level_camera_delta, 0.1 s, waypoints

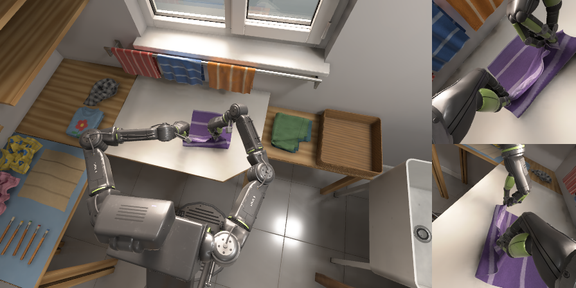R -73 1007 466, -7 96 -27, -96 0 27, 0, tips 12 45 123, 21 43 123, 2 53 127, -13 47 122, -28 49 110. L -229 1021 480, -3 100 -7, -40 -7 -91, 0, tips 15 -43 124, 17 -55 126, 3 -51 126, -13 -47 121, -27 -49 109. Base. Camera 1887, -6 92 39, 100 7 0

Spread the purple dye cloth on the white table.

R502507515494496502500t506521490i499493496m502489495r500500500l500500500 L501504509493500503500t502474487i503517493m502509496r500500500l500499500 B500500500
